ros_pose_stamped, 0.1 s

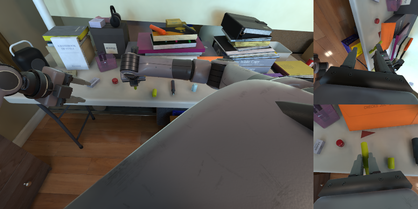R 574 -338 86, 52 -37 -77, -58 -81 0, 19. L 546 -109 174, 26 -65 -71, 21 -68 70, 50. Camera 117 -54 489, 50 -46 -73, -68 -73 0
right_pose: {position: {x: 0.5745, y: -0.3382, z: 0.0864}, orientation: {x: 0.896, y: -0.287, z: 0.324, w: 0.102}}
right_gripper: {position: 0.0193}
left_pose: {position: {x: 0.5458, y: -0.1089, z: 0.1743}, orientation: {x: 0.914, y: 0.151, z: 0.082, w: 0.369}}
left_gripper: {position: 0.0500}

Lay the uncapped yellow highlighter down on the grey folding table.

right_pose: {position: {x: 0.5819, y: -0.3654, z: 0.0624}, orientation: {x: 0.872, y: -0.353, z: 0.315, w: 0.126}}
right_gripper: {position: 0.0004}
